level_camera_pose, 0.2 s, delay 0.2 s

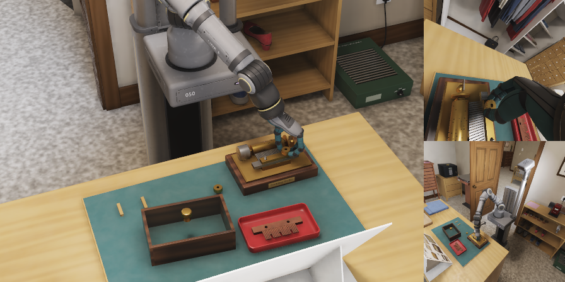R 143 1130 1296, -13 99 6, 90 14 -41, 17, tips 12 25 104, 20 54 105, 6 55 105. Base. Camera 1221, -2 65 76, 100 3 0
R536782574487599506590514459017t500500500i500500500m500500500 B500500500

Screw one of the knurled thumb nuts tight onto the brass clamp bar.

R536782574494599512540513409000t502514495i499494498m499491496
